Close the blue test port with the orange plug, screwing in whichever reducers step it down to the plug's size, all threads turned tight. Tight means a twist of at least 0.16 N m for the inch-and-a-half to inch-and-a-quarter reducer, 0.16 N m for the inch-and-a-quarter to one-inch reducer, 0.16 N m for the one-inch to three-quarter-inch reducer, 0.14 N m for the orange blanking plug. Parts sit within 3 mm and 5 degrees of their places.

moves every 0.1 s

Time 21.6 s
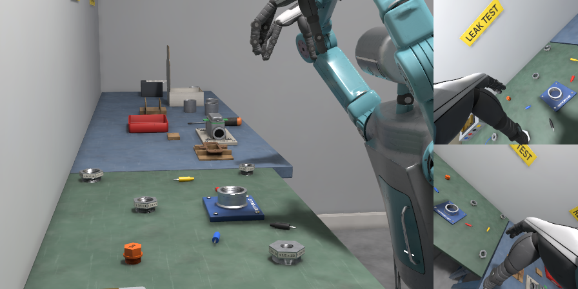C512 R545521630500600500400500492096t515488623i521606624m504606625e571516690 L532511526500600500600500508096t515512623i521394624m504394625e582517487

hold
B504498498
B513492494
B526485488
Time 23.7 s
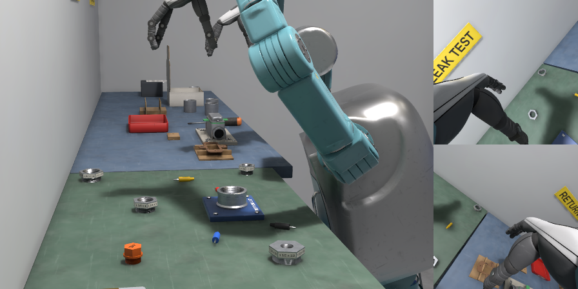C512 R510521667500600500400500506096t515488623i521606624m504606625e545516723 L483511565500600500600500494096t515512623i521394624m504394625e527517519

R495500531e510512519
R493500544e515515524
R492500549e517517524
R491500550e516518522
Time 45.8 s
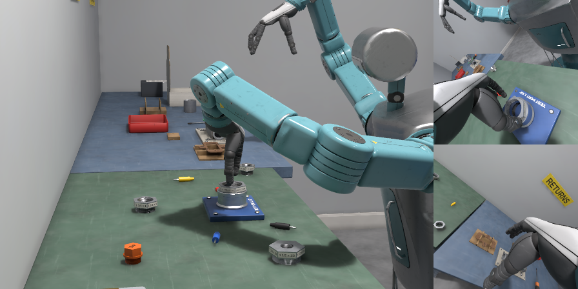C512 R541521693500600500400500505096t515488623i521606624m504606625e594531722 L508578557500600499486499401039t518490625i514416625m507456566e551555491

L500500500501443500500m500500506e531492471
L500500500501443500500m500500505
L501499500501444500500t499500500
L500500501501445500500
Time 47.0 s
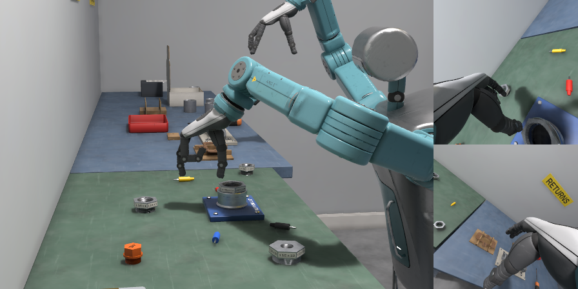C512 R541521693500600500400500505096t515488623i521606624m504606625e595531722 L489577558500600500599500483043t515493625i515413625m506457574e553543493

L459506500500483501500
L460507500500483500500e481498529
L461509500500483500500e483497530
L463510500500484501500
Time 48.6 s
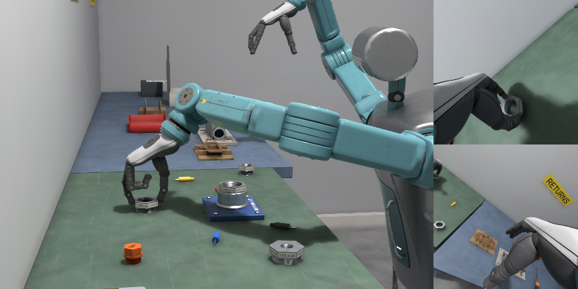C512 R541521693500600500400500505096t515488623i521606624m504606625e595531722 L463591557500600500597500524028t515483625i515424625m506457574e540547512

L500506501t500501500i501504500
L500504500t501500499i501507499m500500497
Lt501499499
Lt501493499i501508499m500500497
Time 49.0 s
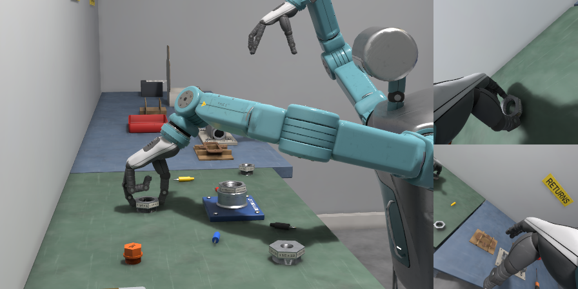C512 R541521693500600500400500505096t515488623i521606624m504606625e595531722 L463592557500600500597500524028t515485624i515427625m507457571e540548512

Lt500492499m500500497
Lm500500497
Lm500500497
L500499500t500494499m500500497
L500491500500498500500m500500497
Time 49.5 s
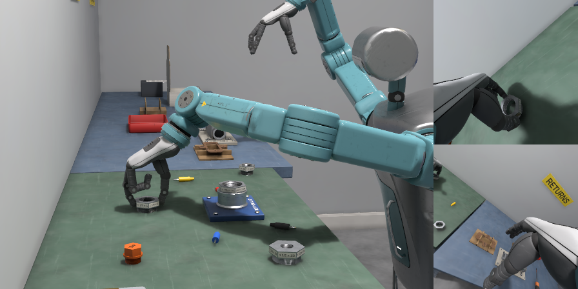C512 R541521693500600500400500505096t515488623i521606624m504606625e595531722 L463592557500600500597500524028t515485624i515427625m507457567e540548512

L502482500500496500500
L513474500500491500500t501493500m500499498
L525471500500485500500e509478499
L535474500500482500500
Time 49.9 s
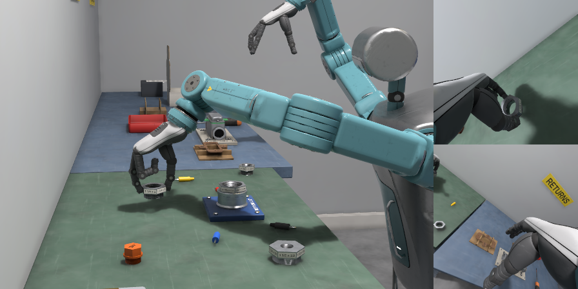C512 R541521693500600500400500505096t515488623i521606624m504606625e595531722 L468583557500600500593500536028t515485624i515427625m507456565e541542512

L540478500500481500500
L542482500500480499500
L543484500500480499500e508484500
L544485500500481499500e511479501
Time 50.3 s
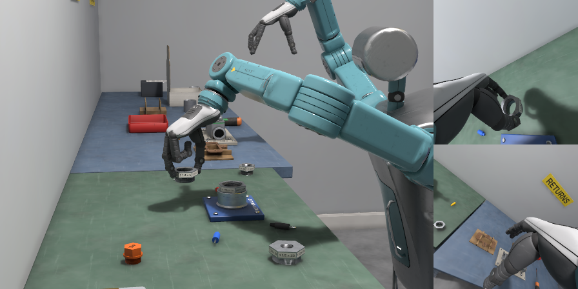C512 R541521693500600500400500505096t515488623i521606624m504606625e595531722 L485575557499600500579500561028t516484625i515427625m507456565e545535511

L544487499500481499500e514475502
L543491499500481499500e516474502
L541498500500483499500e513479504
L530507500500487499500
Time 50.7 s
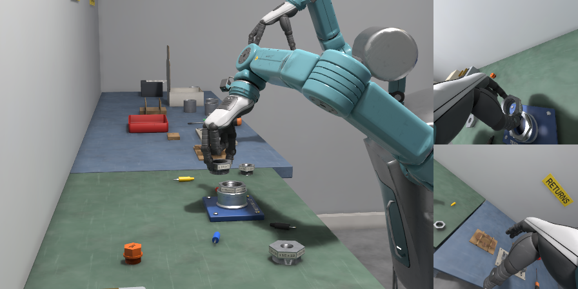C512 R541521693500600500400500505096t515488623i521606624m504606625e595531722 L503571557499600500561500579028t516484625i515427625m507456565e551525512

L517513500500492499500
L507510500500496499500
L503504500
hold
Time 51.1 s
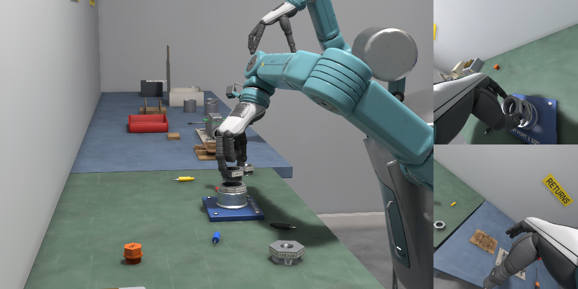C512 R541521693500600500400500505096t515488623i521606624m504606625e594531722 L508575557500600500554500584028t516484625i515427625m507456565e551526512

hold
hold
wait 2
L499499501
hold
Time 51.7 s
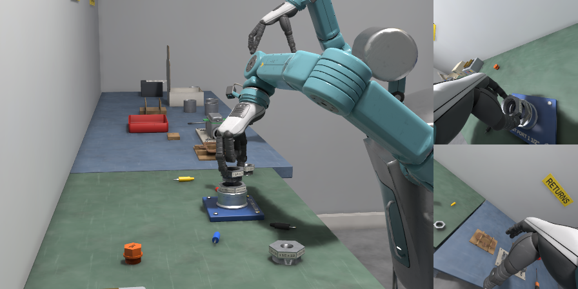C512 R541521693500600500400500505096t515488623i521606624m504606625e594531722 L508575557500600500555500584028t516484625i515427625m507456565e551526512

hold
L500500500
hold
L500501500t501490498i500510498
L500504500t501489498m500499499
L500506500t501488498i501511498
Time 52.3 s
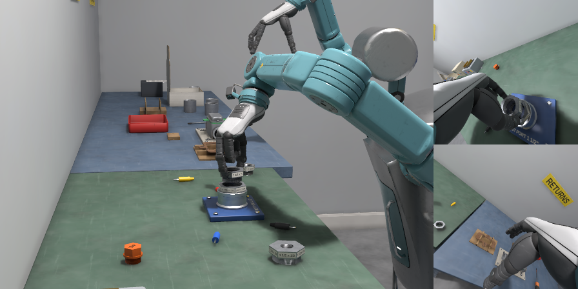C512 R541521693500600500400500505096t515488623i521606624m504606625e594531722 L508576557500600500555500584028t516484624i515427625m507456564e551526512

L500505500m500500499
L500504500m500500499
L501503500
L500502500500504500500i501512498
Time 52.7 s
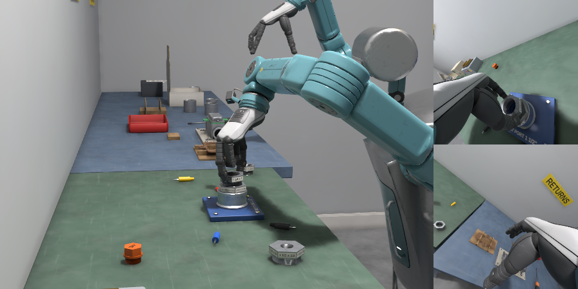C512 R541521693500600500400500505096t515488623i521606624m504606625e594531722 L508578557500600500555500584028t516484624i515427625m507455563e550527512

L500501500500511500500
L500501500500523500500
L499500500500537500500e513507469
L499500500501544500500t499489499
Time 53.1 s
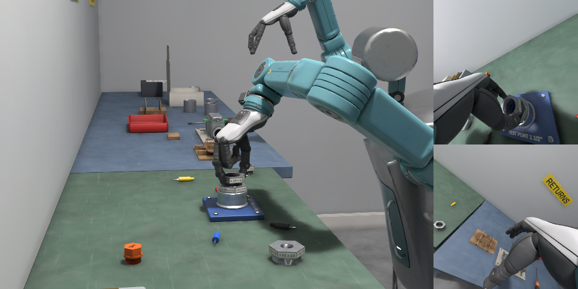C512 R541521693500600500400500505096t515488623i521606624m504606625e595531722 L508579557500600500578500562028t516484624i514427625m507455563e553529504

L499500500501543500500
L499500500500532500500
L500500500500516500500
hold
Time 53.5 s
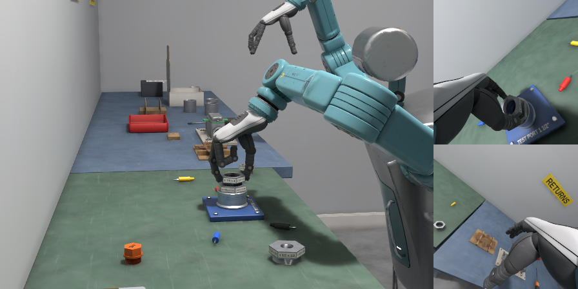C512 R541521693500600500400500505096t515488623i521606624m504606625e595531722 L507578557500600500598500521028t516484625i514428625m507455563e557534493

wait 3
L500501500
hold
hold
L503499501t499491499i502508499
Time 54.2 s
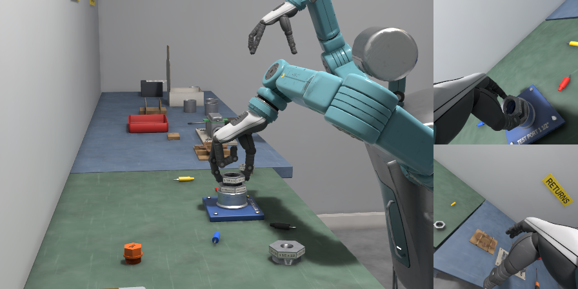C512 R541521693500600500400500505096t515488623i521606624m504606625e595531722 L507579557500600500598500521028t516484625i514427625m507455563e557535493

L506497502t500497500i501503500e503494502
L508497503t500501500i500501500
L510497505t500503500i499501499
L511498515t500505500i500503499
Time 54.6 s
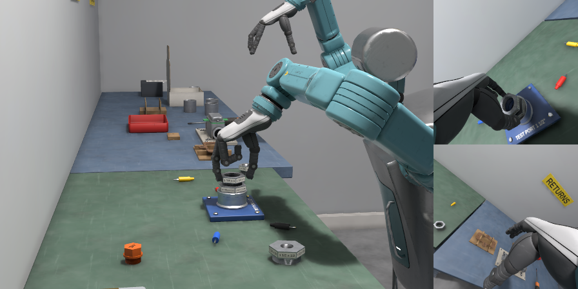C512 R541521693500600500400500505096t515488623i521606624m504606625e594531722 L510578558500600500598500521034t516484625i513416626m507455563e558533494

L514499525t500505500i501505499
L523499524t500506500i502505500m500501502
L532499513t500507500i502506500m500501505
L532499495t500503500m500502507
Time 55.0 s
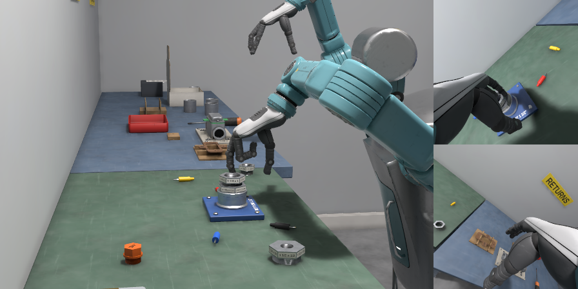C512 R541521693500600500400500505096t515488623i521606624m504606625e594531722 L520578566500600500598500520040t516491625i517416625m507456566e556530499

L525501481i499503500m500501507e516499483
L511501472t499499500i498501500m500500506
L497500469i498499500
L482501476i498497500
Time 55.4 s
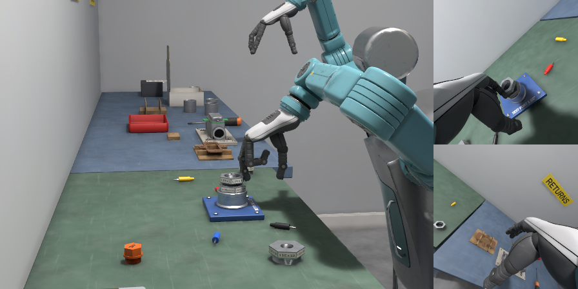C512 R541521693500600500400500505096t515488623i521606624m504606625e595531722 L522578555500600501598500521037t515491625i515421625m507456573e563532489

L471501487i499495500m500500501
L469501503i499492500
L473501518i500491500
L487500530i502495500
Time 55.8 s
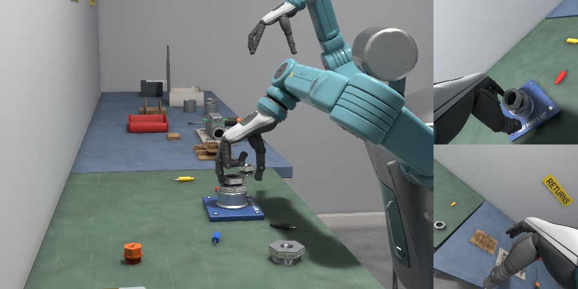C512 R541521693500600500400500505096t515488623i521606624m504606625e594531722 L511578557500600500598500522042t515491625i512411625m507457574e559534491

L502500532i503500500e486487527
L518500525i503504501e495486518
L529500515i502506501
L532500499i500509501
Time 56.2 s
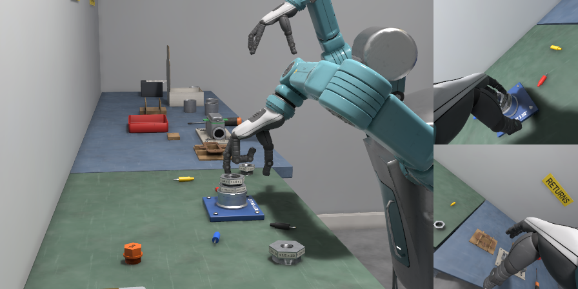C512 R541521693500600500400500505096t515488623i521606624m504606625e595531722 L519578566500600500598500520043t515491625i518409626m507457574e556529499

L528500484i499510500
L514501472i497507500
L499501469
L484501475i498499500
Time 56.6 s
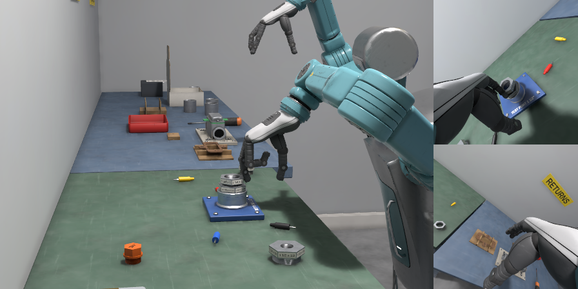C512 R541521693500600500400500505096t515488623i521606624m504606625e595531722 L524578557500600501598500520037t515491625i516421626m507457574e562533490

L473501485i498496500
L469501501i498493500e491501508
L472501516i500491500e485494519
L485500529i501493500
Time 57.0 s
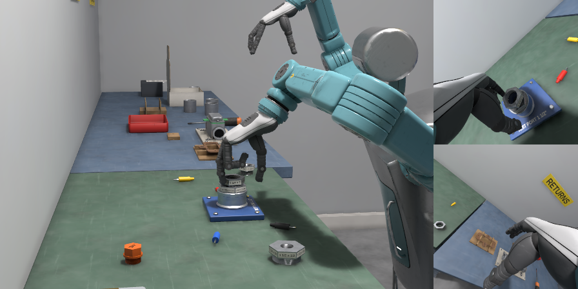C512 R541521693500600500400500505096t515488623i521606624m504606625e594531722 L512579557500600500598500522041t515491625i513413625m507457574e560534491

L499500533i502499500
L516500528i503503500
L528500518i502506500
L532500502i501509500
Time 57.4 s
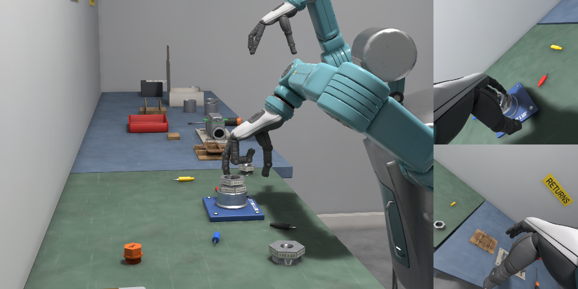C512 R541521693500600500400500505096t515488623i521606624m504606625e594531722 L518579566500600500598500520043t515491625i518409625m507457574e555531499

L529500486i499510500
L517501473i498508500e518505475
L502501469e518509475
L486501475i498499500
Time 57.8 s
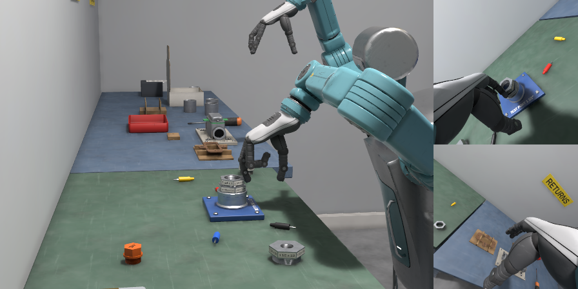C512 R541521693500600500400500505096t515488623i521606624m504606625e595531722 L524579557500600500598500520037t515491625i517421625m507457574e562532490

L474501484
L469501498i498493501
L471501514i499490501
L483501528i500492501
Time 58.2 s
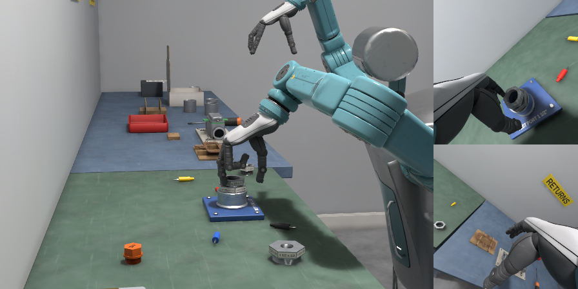C512 R541521692500600500400500505096t515488623i521606624m504606625e594531722 L512579556500600500598500522041t515491625i513413625m507457574e560535490

L494501531i502498500
L494500511i503502500e495495510
L489500490500498500500i502504500
L491500486500481500500i501503500
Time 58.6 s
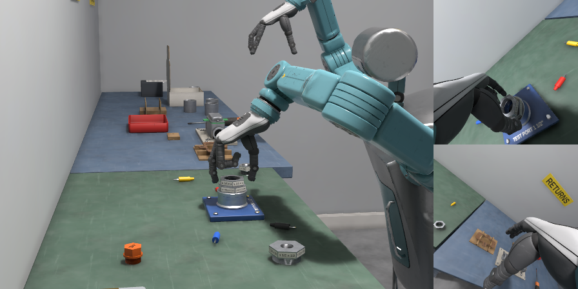C512 R541521693500600500400500505096t515488623i521606624m504606625e594531722 L509579559500600500597500522041t515491625i515413625m507457574e556534495

L497500494500466500500i500502500
L500499501500473501500i500502500
hold
hold
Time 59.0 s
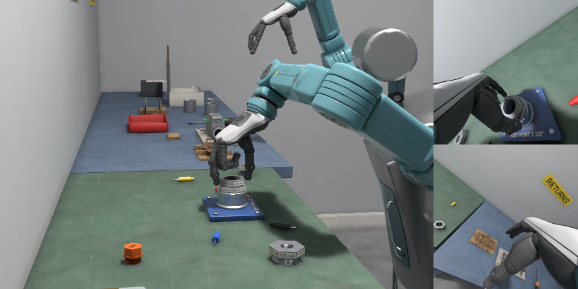C512 R541521693500600500400500505096t515488623i521606624m504606625e594531722 L508579558500600500585500553040t515491625i515415625m507457574e553531501

hold
hold
hold
L500500500500515500500t500496500i500506500
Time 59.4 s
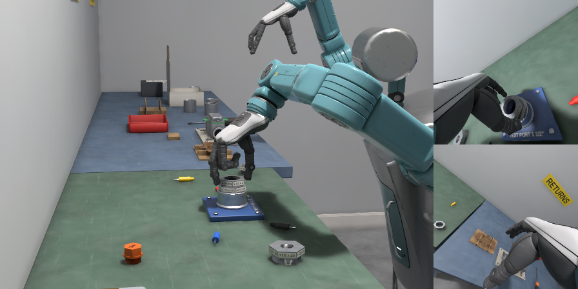C512 R541521693500600500400500505096t515488623i521606624m504606625e594531722 L508579558500600500586500551040t515491625i515416625m507457574e553531501

L500500500500531500500t500490500i500512500e512510476
L500500499500537500500t500490500
L500499500500536500500t500491500i500505500
L500500500500525500500t501501500
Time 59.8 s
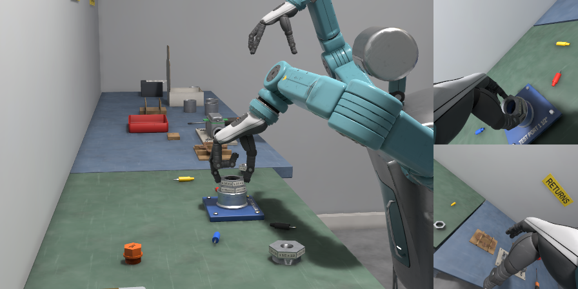C512 R541521693500600500400500505096t515488623i521606624m504606625e595531722 L508579558500600500600500503028t515483625i515424625m507457574e558537491

L500499500500514500500t500496499i501509499m500500498
L501500500500516500500t500489498i502515497m500500497
L501500500500526500500m500500497e510510486
L501500500500539499500t500484497i502518496m500500497
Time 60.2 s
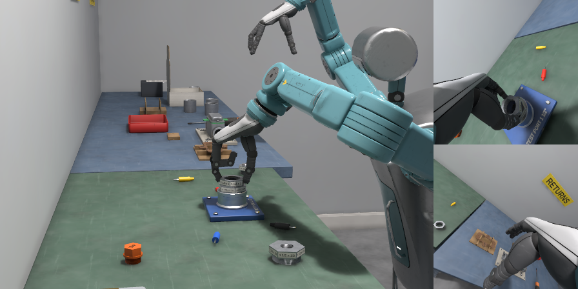C512 R541521693500600500400500505096t515488623i521606624m504606625e595531722 L508579558500600500598500479026t516482624i515425625m507457571e561541486

L501500500500549499500t500485497m500500497
L501500500501553500500m500500497
L501500500501554500500m500500497
L500500500500555500500
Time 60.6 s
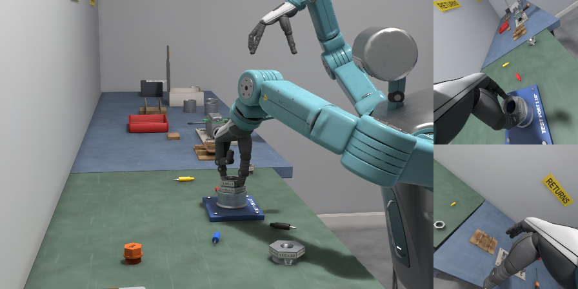C512 R541521693500600500400500505096t515488623i521606624m504606625e595531722 L508579558500600500550500414026t515481624i514425625m507456567e562549481

L500500500500557499500m500500497e477509517
L500500500500557499500
L500500500500557500500
L501500500500553501500m500499498e470503535
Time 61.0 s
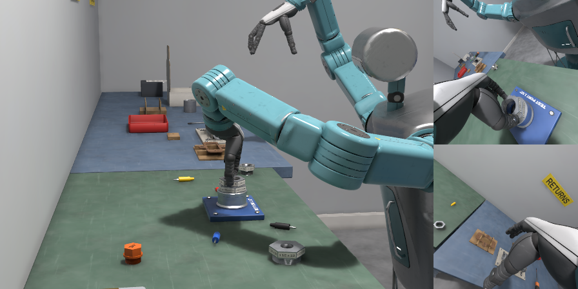C512 R541521693500600500400500505096t515488623i521606624m504606625e594531722 L508579558500600500481500402026t515482624i514425625m507456565e551553491

L501500500500547501500
L501500500500537500500
L501499499500527500500t496485498m500499499e487496523
L500500499499516500500
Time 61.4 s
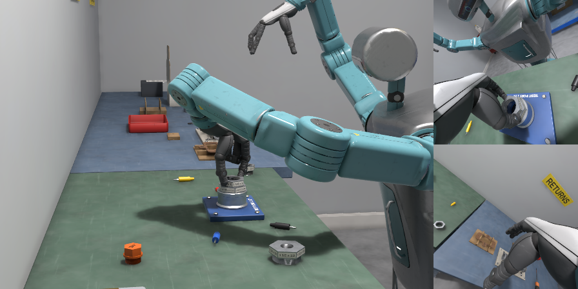C512 R541521693500600500400500505096t515488623i521606624m504606625e595531722 L508579558500600501430501428027t519482624i514426625m507455563e542553503

L501500499499507500500
L500500499t493485497
hold
Lt494488498i503515498
Lt497495499i501506499
L500498499t500501500i500500499
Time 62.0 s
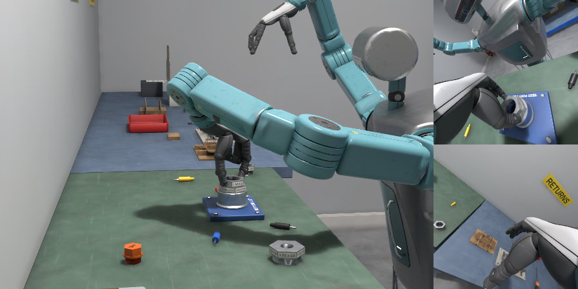C512 R541521693500600500400500505096t515488623i521606624m504606625e595531722 L508579558500600500429500430027t519482625i514425625m507455563e542552505

L501491500500500500500i500499500
L501484503500498500500t500502500i500499500
L502483516500492500500t500503500i500498500m500500501
L504488531500486500500t499506500i501494500m500501505
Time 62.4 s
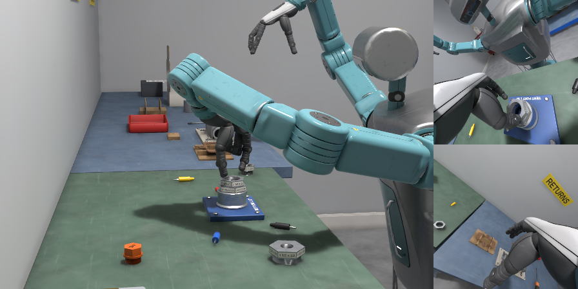C512 R541521693500600500400500505096t515488623i521606624m504606625e595531722 L508574560500600500432500427030t519484625i514423625m507455563e542550506

L506495541500483500500t497505500m500501506e500492505
L507500545500482500500m500500506
L508504546500481500500m500500506
L507506546501481500500m500501505
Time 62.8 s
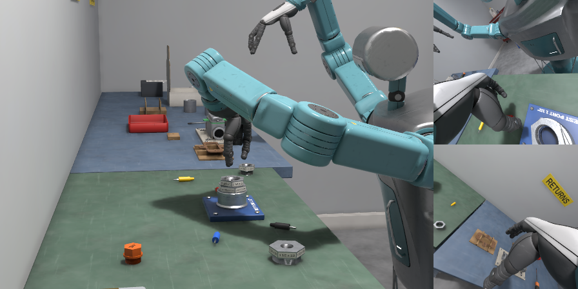C512 R541521693500600500400500505096t515488623i521606624m504606625e595531722 L511573578500600499453499412037t516489625i515418625m507455570e541548509

L507507546501481500500t499500500m500501504e497495510
L507507547501481500500e498491512
L507506547500481501500
L507506546500481501500
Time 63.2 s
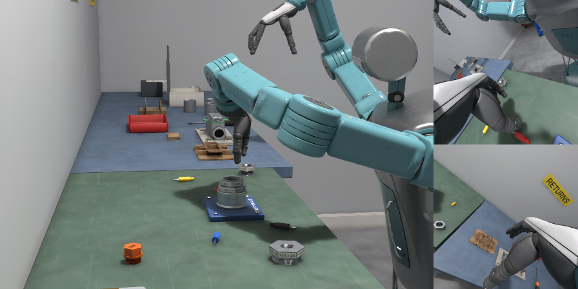C512 R541521693500600500400500505096t515488623i521606624m504606625e594531722 L514576598500600499479499402037t515489625i515418625m507456574e540544515

L507506546501481500500
L507506547501481500500e500484524
L507506547501481501500e500481529
L507507546500481501500e503480533
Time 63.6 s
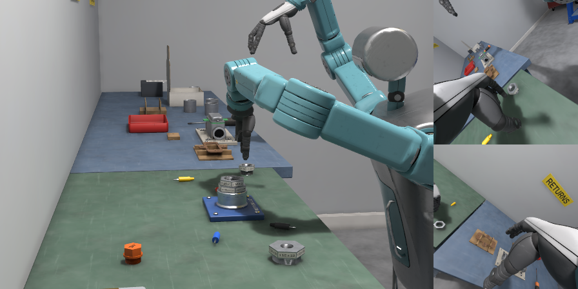C512 R541521693500600500400500505096t515488623i521606624m504606625e595531722 L517578617500600500506500400037t515489625i515418625m507456574e539538526

L506509544501482500500e504482535
L505510540501483500500
L504514530500487501500
L503516518500492501500
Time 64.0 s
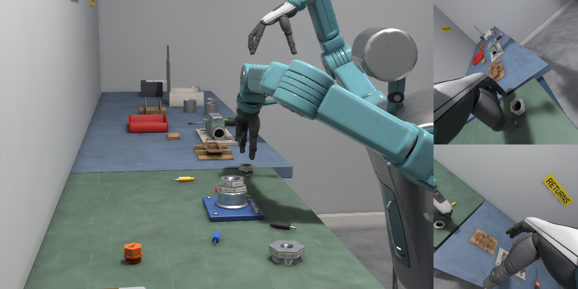C512 R541521693500600500400500505096t515488623i521606624m504606625e594531722 L520583634500600499530499404037t515489625i515418625m507456574e541532540

L502512508501496500500
hold
hold
hold
hold
